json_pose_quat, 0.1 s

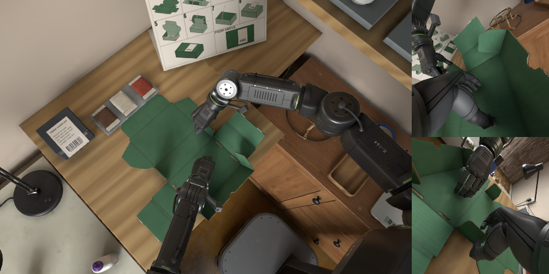R 632 -101 41, 8 -5 -100, 1 100 -5, 13, tips 14 21 90, 14 57 92, 5 37 62, -9 34 55, -18 33 50. L 516 12 14, 3 0 -100, -37 93 -1, 67, tips 12 2 104, 18 -79 105, 3 -77 105, -11 -79 102, -23 -80 90. Base. Camera 442 169 943, 17 -26 -95, -72 -69 6
{"right": {"position": [0.632, -0.101, 0.041], "rotation": [0.039, 0.002, 0.999, -0.025], "gripper": 0.013, "thumb": [0.014, 0.021, 0.090], "index": [0.014, 0.057, 0.092], "middle": [0.005, 0.037, 0.062], "ring": [-0.009, 0.034, 0.055], "little": [-0.018, 0.033, 0.050]}, "left": {"position": [0.516, 0.012, 0.014], "rotation": [0.012, -0.191, 0.982, -0.003], "gripper": 0.067, "thumb": [0.012, 0.002, 0.104], "index": [0.018, -0.079, 0.105], "middle": [0.003, -0.077, 0.105], "ring": [-0.011, -0.079, 0.102], "little": [-0.023, -0.080, 0.090]}, "base": [0.000, 0.000, 0.000]}

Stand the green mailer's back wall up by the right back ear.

{"right": {"position": [0.634, -0.101, 0.040], "rotation": [0.038, 0.002, 0.999, -0.025], "gripper": 0.009, "thumb": [0.014, 0.023, 0.090], "index": [0.015, 0.052, 0.092], "little": [-0.018, 0.032, 0.050]}, "left": {"position": [0.516, 0.014, 0.002], "rotation": [0.010, -0.191, 0.982, -0.001], "gripper": 0.065, "thumb": [0.013, -0.001, 0.105], "index": [0.018, -0.078, 0.105], "middle": [0.003, -0.077, 0.106], "little": [-0.023, -0.081, 0.089]}}
